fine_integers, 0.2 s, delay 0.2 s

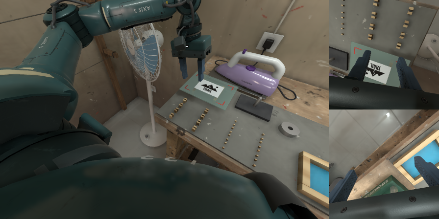R 290 -367 162, 1 -1 -100, 49 87 0, 110. L 457 190 156, 0 -26 -97, 0 97 -26, 50. Base. Head 36 50. Camera 92 45 430, 52 38 -77, 59 -81 0
28977,-36673,16202,7864,30297,-116,11000,45728,19035,15624,-55,-31113,4082,5029,0,0,0,6275,8740

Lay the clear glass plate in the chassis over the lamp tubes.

29691,-35623,16024,7586,30308,-9,7000,46096,19217,15426,-55,-31115,4082,5029,0,0,0,6246,8736
